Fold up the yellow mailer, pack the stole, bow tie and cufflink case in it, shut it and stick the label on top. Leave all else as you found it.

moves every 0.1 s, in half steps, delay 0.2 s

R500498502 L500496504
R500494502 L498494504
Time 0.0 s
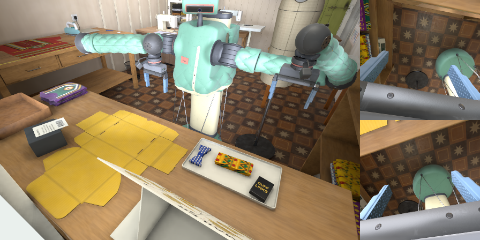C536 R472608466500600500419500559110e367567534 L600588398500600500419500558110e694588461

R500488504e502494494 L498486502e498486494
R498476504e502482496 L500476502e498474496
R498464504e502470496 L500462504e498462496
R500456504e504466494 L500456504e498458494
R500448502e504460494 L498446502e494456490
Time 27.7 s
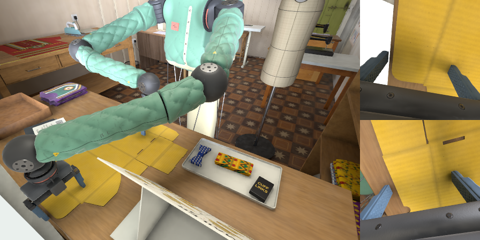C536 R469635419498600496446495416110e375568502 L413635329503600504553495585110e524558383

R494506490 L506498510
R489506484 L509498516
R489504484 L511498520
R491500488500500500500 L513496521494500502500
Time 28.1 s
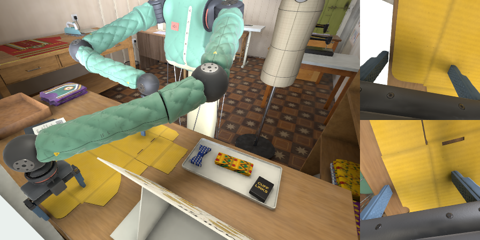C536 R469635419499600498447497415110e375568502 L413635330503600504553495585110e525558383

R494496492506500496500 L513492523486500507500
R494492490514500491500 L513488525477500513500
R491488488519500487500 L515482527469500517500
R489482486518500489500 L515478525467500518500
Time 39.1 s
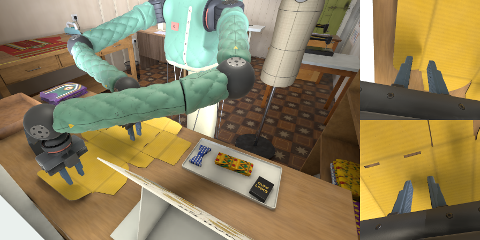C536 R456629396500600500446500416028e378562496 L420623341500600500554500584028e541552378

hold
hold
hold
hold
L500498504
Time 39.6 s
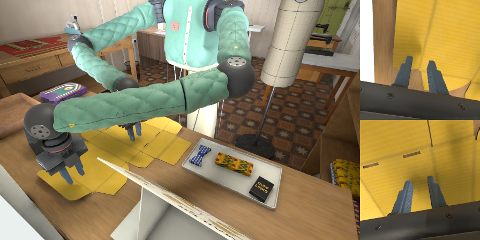C536 R455629396500600500446500416028e378562496 L420623341500600500554500584028e541552378

Le474502505
hold
hold
hold
R524490547498500500534 L498498500500500500518
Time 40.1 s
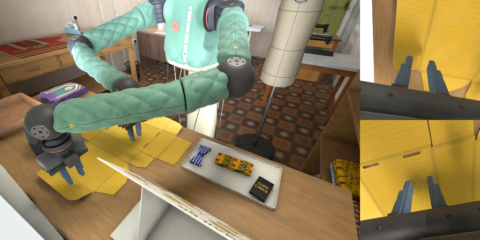C536 R456629396500600500446500416028e378562496 L420623341500600500554500584028e541552378

R550484592498498502540e483504519 L496498498500500500535
R563484617496498504540e479504523 L496500500
R563484615496498504540e481504521 L496502500498500500540
R552490596498498500539 L498506498496500502523
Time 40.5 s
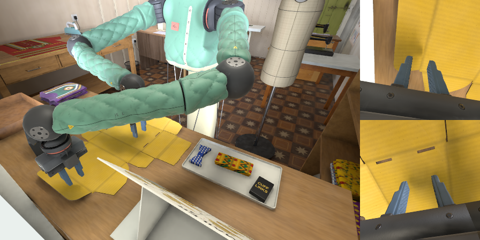C536 R460628405499600499447499415053e376562499 L420623340500600500554500584038e541552378

R539496568 L496508496496500502523
R526506545504500498500 L498512494496498502500
R517510531508500498500 L496512498496498502509
R509514520506500498500 L498512500496498502500
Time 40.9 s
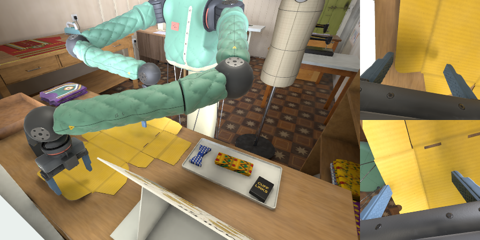C536 R471626424498600496448496415110e373563502 L419625340499600498554502584101e540553378

R505516512 L500514504494500504500
R500518504500500498500 L500520504492500504500
R500520502 L500524504492500504500e488514505
R500520500 L498522504494500504500
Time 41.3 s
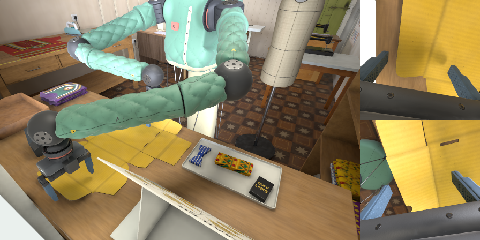C536 R474630428499600500448500415110e373566503 L418628339497600495553506585110e541555379

R498516500 L500516502494500504500
R500508502 L500510504
R500502502
L500504502498500500500
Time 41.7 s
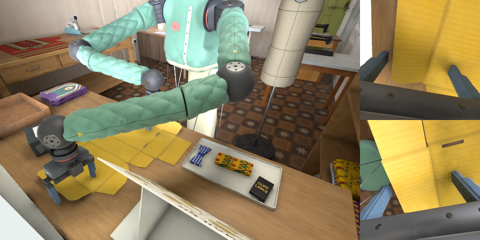C536 R474634428500600500448500415110e374569503 L418633339494599490553511584110e542556379

hold
hold
hold
R496496498 L506508508
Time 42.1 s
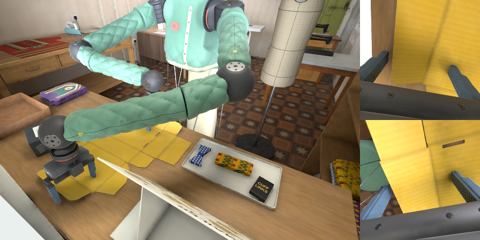C536 R474635428500600500448500415110e374569503 L418633339494599490553511584110e542556379

R492496492502500500500 L511510512
R490496490504500498500 L511512512
R492494492506498496500 L508512510498498500500
R492490494512498493500
R492486492518500489500
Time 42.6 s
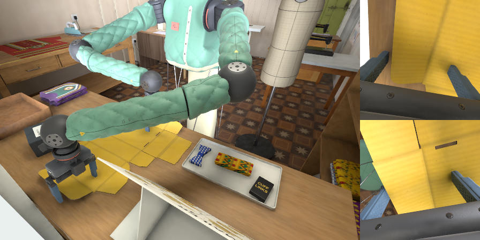C536 R473634427501600501448502415110e374569503 L419633340494599490552511584108e543556379

R492484490516500489500
R489484486510500494500
R487476483
R483470477496500504495
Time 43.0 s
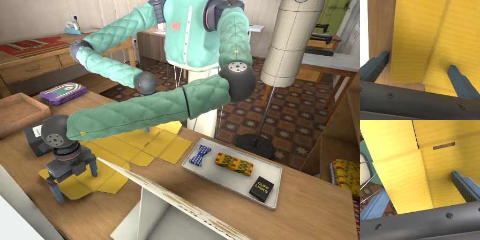C536 R472632426508599513449515415110e374570503 L419633340494599490551511585108e543557379

R481466473486500509500e496466490
R479464471479500513484
R481468473479500513500
R483476477484500509480
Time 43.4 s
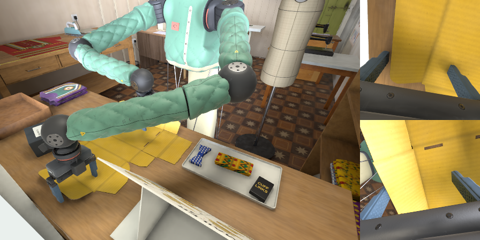C536 R470627422507599512449514415110e374566501 L419633340494599491551511585108e543557379

R487482481490500504500
R489488486494500504475
R494494490
R492500490498500500480
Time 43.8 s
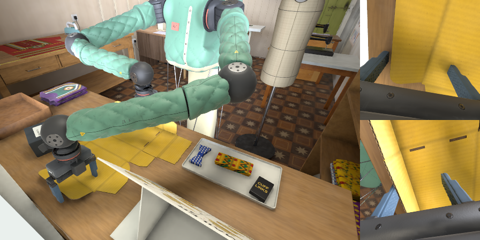C536 R466622416501600502448502414075e373560501 L419633340495599491551511585108e543557379

R487508483
R481516473498500500493
R481522471 L504508508494502502500
R483526475 L507502512
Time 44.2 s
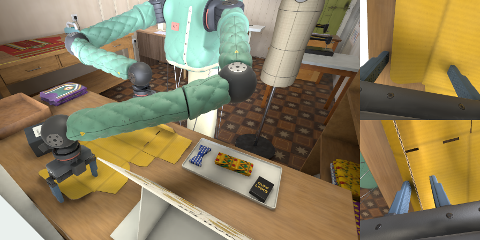C536 R464622414501600501448501414035e373560500 L419633340494599491551511585108e543557379

R485524477 L511494518492500504500
R487522483 L515484523
R489518486 L519478531502500498500
L520478533510500494494
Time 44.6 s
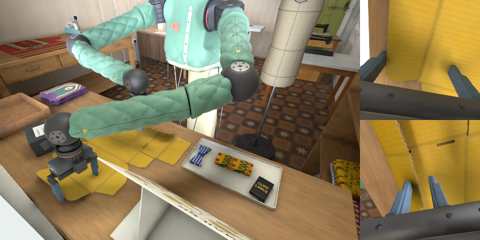C536 R462626409501600502449502414032e375562499 L420632341492599487551515584110e546556378

R489516488494502504500 L520480533518500489500
R489514488494502504506 L517478531521502487480
L515482527519502487500
L511484522516500491478
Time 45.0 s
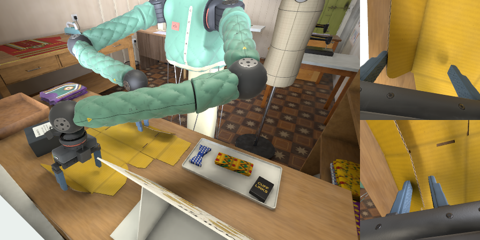C536 R462627409501600502449503414031e375563499 L423626346494599489551512585105e549554377

L507486518
L505488514504500496474e486496503
L504492510
L502492508502500498479
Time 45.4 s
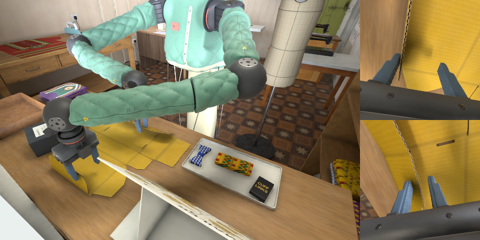C536 R461627408501600502448502414030e375562499 L425623349499600499552501585069e549553377

L502498510
L504500510
hold
hold
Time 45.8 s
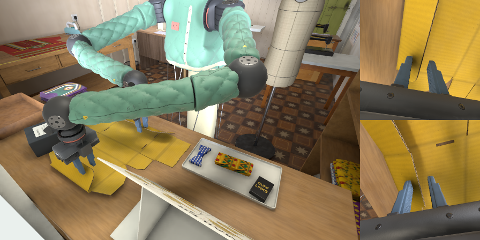C536 R461627407501600501448502414029e375562499 L426622350500600500552500585028e549552377

hold
hold
hold
hold
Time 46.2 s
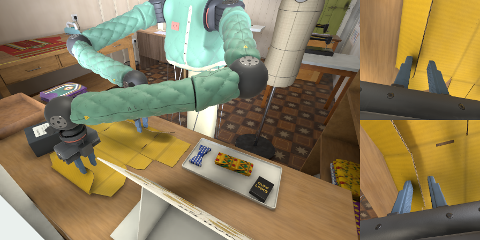C536 R461627407501600501448501414029e375562499 L426623351500600500552500585028e549552377

hold
hold
hold
R496510502
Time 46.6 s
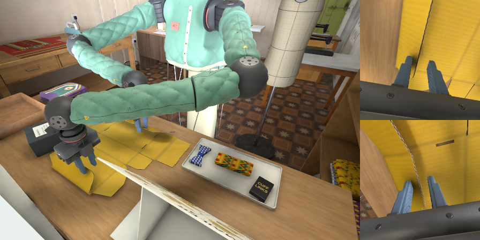C536 R461627407501600501448501414029e375562499 L426623351500600500552500585028e549552377

hold
hold
hold
hold
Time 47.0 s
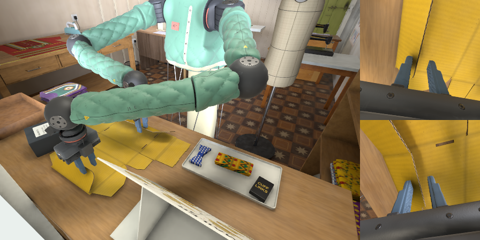C536 R461627407501600501448501414029e375562499 L426623351500600500552500585028e549552377

hold
hold
R500496506
R502484510498502502500 L498496502
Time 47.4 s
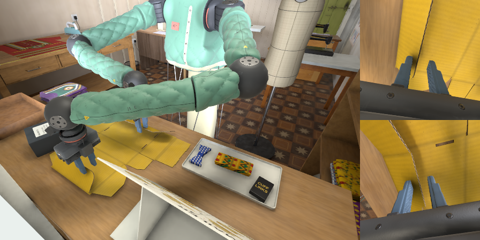C536 R461627407501600501448501414029e375562499 L426623351500600500552500585028e549552377

R509476518498502502510 L492494494
R515472527498500500494 L485492485500502500495
R522478537 L479492473
R526486545500500500478e498500502 L477496467500502500488
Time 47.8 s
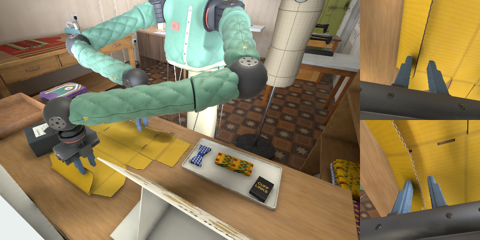C536 R462625409500600500447500415028e374561499 L425623350500600500552500585028e549552377

R526494545 L479500469
R522496539500500500488 L485500477500500500489
R515500527 L491500484
R509500514 L494500492
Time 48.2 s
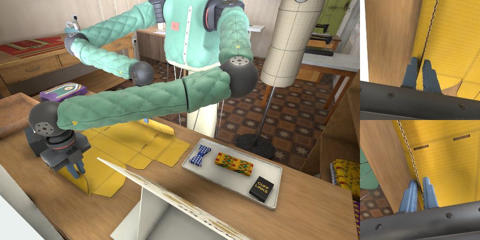C536 R467622417500600500447500415012e373560501 L421623343500600501553499585011e542552378

hold
L498500500
R496502496 L496500496
R494502490 L494500490
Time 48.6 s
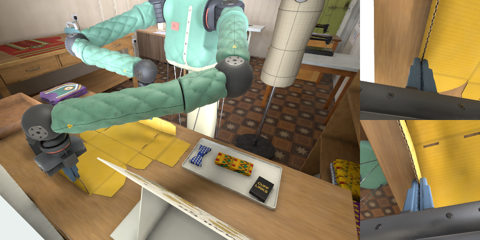C536 R469621420500600500448500415003e373561501 L419622341500600501553499585002e540552378

R491502482 L491500482
R489500478 L491500478
R489500480 L491500480
R491502484 L491500482e464500508
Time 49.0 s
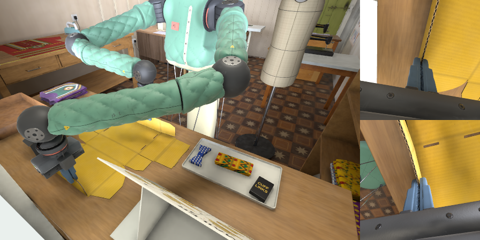C536 R468621418500600500448500415002e373561500 L418622338501600501553499585002e538552379

R494502490 Le472502507
R496502496 L498500496
hold
hold
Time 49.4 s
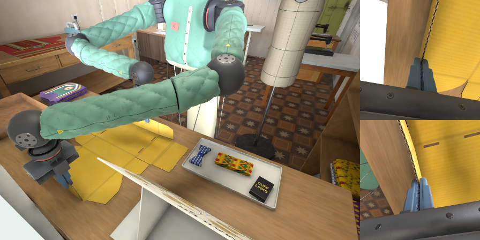C536 R466621415500600500448500415002e374560500 L417622335501600501553498585002e534551379

hold
R496500494500500500516 L504498508498500500516
R494498490500500500524 L507496512498500500524
R496494494 L502492506
R502486504 L496488494498500500503
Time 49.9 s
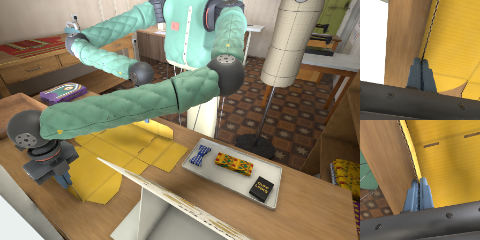C536 R466622414500600501448501415008e374560500 L417622335501600501553499585003e535551379

R505478512 L487490483
R507476518 L483496475
R509478518 L479496471
R509478516500500500507 L481492471500500500506
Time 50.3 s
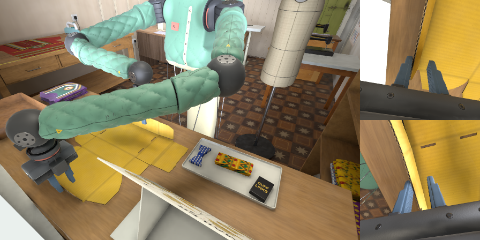C536 R466620413500600500448501415026e374559499 L416622333501600500553500585028e534551379

R503470516 L495472480
R493464518500500500518e488480507 L516452497500500500511
R477466523500502500500e479482519 L547444518e538480488
R459472530500508500511 L572452537498494500511
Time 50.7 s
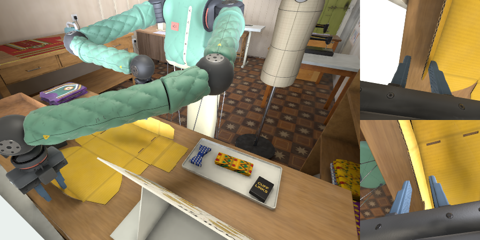C536 R467615416500600500448501415033e373558500 L412620327501600501553499585034e527550381

R435484533500524500500 L595470554500476500500
R415494530500542500509 L605488567502458502509
R407500524500554498500 L605500573504446502500e610514493
R403502522500562498507 L607504575504436500507e610510499
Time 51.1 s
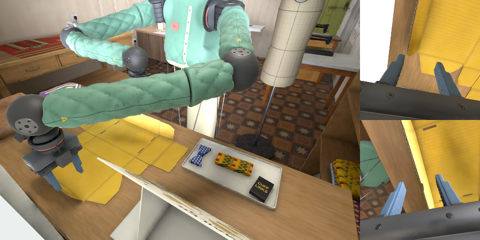C536 R459610422500600500441500419055e366554507 L426611333500600500547500589056e546546377

R407502522502566498500 L601500576504434500500e600508504
R409500520502566498508 L599500574504432500507e596510508
R413500518500564498500 L593500570504434500500e591510512
R413502518500566498507 L593502570506432500508e585508514
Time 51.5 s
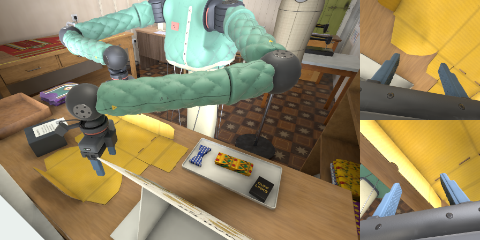C536 R439611426502600500412502452071e356556522 L448611348499600501506499600072e573547376

R415502516500566498500 L589502568506432500500
R415504516500564498509e478510553 L589502568504434500509
R415504516500564498500e482506547 L587504566504434500500
R415504516500566498512e484508547 L585502564504434500512
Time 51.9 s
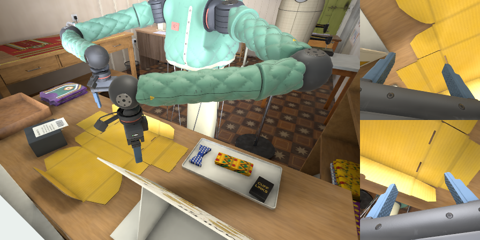C536 R421611429503600499400503497086e350558536 L467612361497600503459496591087e594547379

R425506515500558498500e488512541 L575504555504442500500
R437510513500546498503e491512532 L564506543502452500500
R458520512500528498500 L539516526502472500500
R476530509 L518528509502488500500
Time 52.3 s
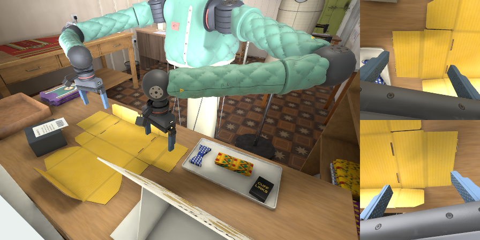C536 R404612432504600498409505542107e346559547 L485613374496600503423495564108e613546385

R488550507 L506550500
R492564504 L506564498
R496566506 L504564502
R498552506500500502500 L502552504
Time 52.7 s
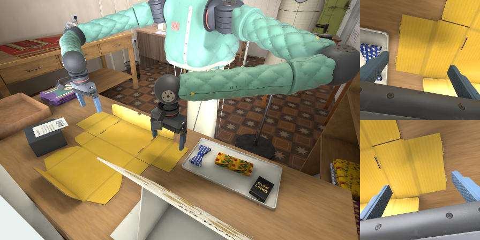C536 R398619434505600497415506553110e345563552 L490619376495600503415494553108e618548387

R500528506 L500530504
R500508504
R500498502
hold
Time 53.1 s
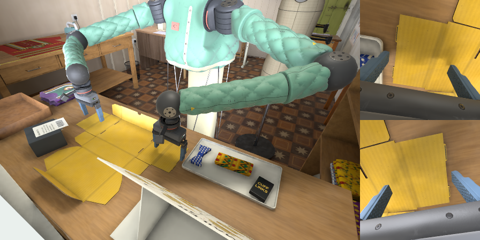C536 R397631434504600498415505553110e346568553 L491631376495600504415494553108e617552387

hold
L500498502
R500500504 L500498504
R502502504 L498500508498500500500
R502506504500500498500 L496506510
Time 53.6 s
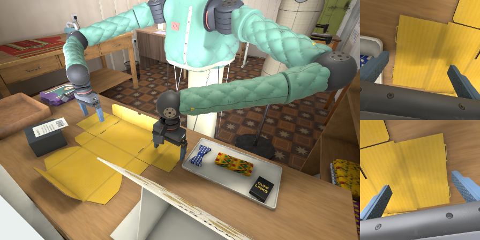C536 R397631434504600497415505553110e346568553 L491631376495600504415494553108e617552387

R502514504e504506492 L496514508498498498500
R500518504 L498516504e482506493
R500514502 L498512502
R504508500 L496506504
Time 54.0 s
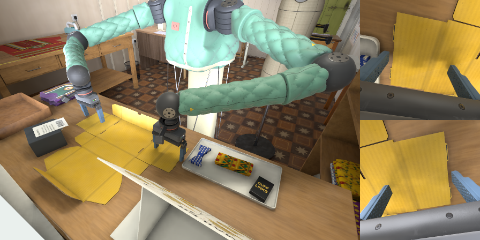C536 R398633435505600498415506553110e346569553 L490633377496600502415495553108e616553387

R510504496 L492502510
R514500493500500502500 L489500513498500498500
R512496495504500508500 L488496511496500492500
R510490496509498514500 L490488508491500484500
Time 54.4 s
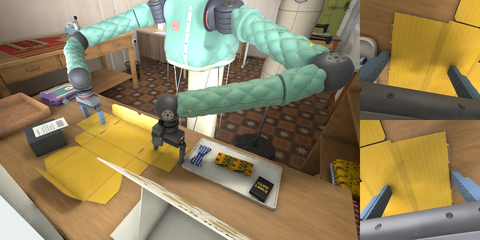C536 R398635434504600498415504553110e347569552 L490635377497600502415496552108e615553387

R512484495511498520500 L488484509487500479500
R516482495511498520500 L486482511487500481500
R520478493507500512500 L483478513491502488500
R524472489 L479472517498502498500
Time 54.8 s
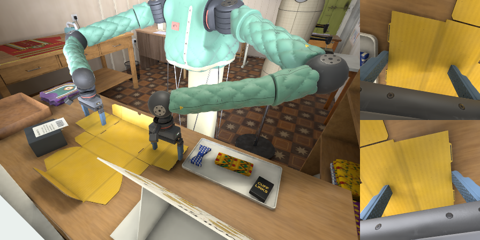C536 R399633434493600505415491553110e348566545 L489633378508600495415509552109e609553384

R529466487496498492500 L471464521504502508500
R535462484489498482496 L467462523511502518496
R535464482483498471500 L463464526517500527500
R533472484481498469478 L465470524517500531500
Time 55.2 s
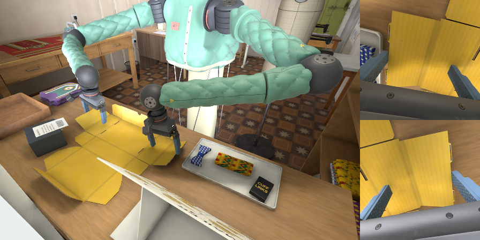C536 R401628432486599509416484552110e349563539 L487628379514599491416517552110e604552382

R528480489485500477500e499514514 L473478521515502525479e512498503
R528498489489500482473 L479490517513502517460
R526506489491500484500 L477506517511500516474
R527518487493500484470 L473518519509500514469
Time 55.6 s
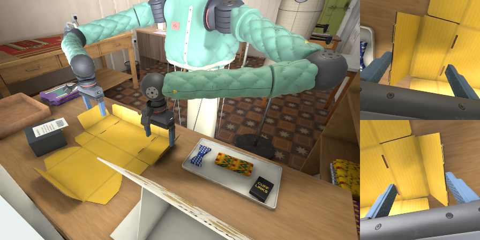C536 R405619430499600500415500553089e348563542 L482619382501600498415501553089e607550383

R531528485 L469526521
R533538482496500492486 L465538524504500508486
R533552482 L467552523
R529562487 L471560521
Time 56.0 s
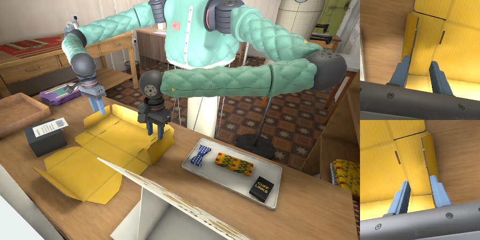C536 R411618426506600497415506553037e350564540 L477618385495600503415494553037e605551383

R528562491 L473556521500500502500
R520542495 L483540519
R510520502 L495520512
hold
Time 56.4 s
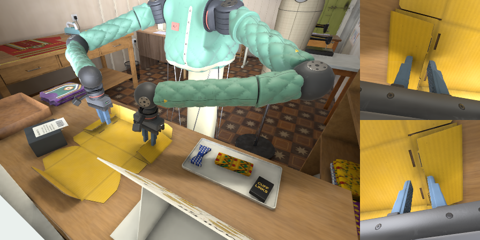C536 R417630422507600496415508553028e353572536 L470630389493600504415492552028e599557382

hold
hold
L498500502
hold
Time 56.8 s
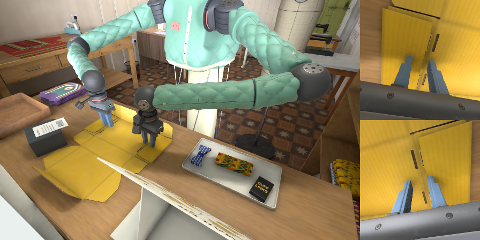C536 R418633422507600495415509552028e354573536 L470633390493600504415492553028e598558382

hold
hold
hold
R496486504 L500484504
R485462513e490480504 L502462504e496484496
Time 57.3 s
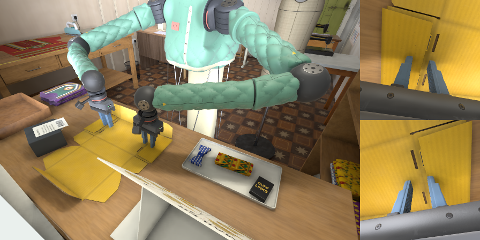C536 R418633422507600495415509552028e354573536 L470633390493600504415492553028e598559382

R473444519500498500500e485472513 L506444504500498500500
R465442526e483472519 L514440499
R461450528502498502500e483474521 L528448489498498498500
R457460530502500504500e485476521 L541460478498500496500
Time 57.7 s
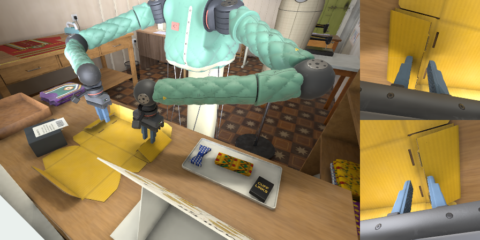C536 R414626424507600496415509552028e352569538 L470626390493600504415492552028e599555382

R453470530502500504500e485480525 L549470472498500496500
R445476532502500504500 L555474470498500494500
R449478532502500504500 L551476474498498494500
R461482528502504504500 L539480480498496496500
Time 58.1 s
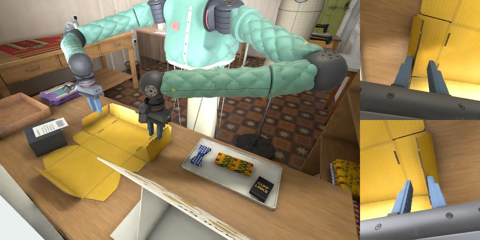C536 R405618430505600497415506552028e348563545 L479618385495600502415495552028e606550383

R481486523500514504504 L526484495496486498504
R501490520498530504500 L515488511494470500500
R519492521494546504506 L507492528494454502506
R527494523492558504500 L506494538492444504500
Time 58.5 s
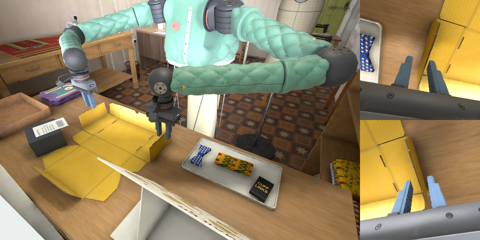C536 R398615435502600497418503558028e345561552 L487615382497600500411498545028e614548385

R531494527492564504500e502514504 L506494542492436506500e500504500
R531494527492564504500e504514500 L506494542492436506500
R531494527492562504504e506518498 L506494542492436504504
R533498527492564504500e508526496 L506496544492436504500
